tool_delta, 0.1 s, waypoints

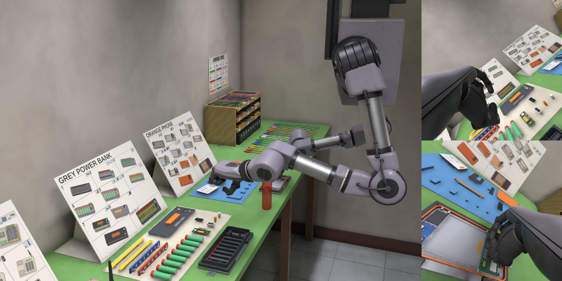R 265 750 1824, -1 100 1, -85 -1 53, 0, tips 14 41 106, 21 48 108, 5 45 63, -12 43 56, -28 40 52. L 15 555 1285, -39 87 31, 68 50 -54, 10, tips 16 -29 108, 22 -64 110, 5 -43 74, -11 -40 66, -27 -37 59. Base. Camera 758, -1 30 96, 100 2 0

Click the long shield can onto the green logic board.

R500498509501500500501t503512495i499490493m500500500r500500500l500500500 L500500499500501499501t500502500i500500500m500500500r500500500l500499500
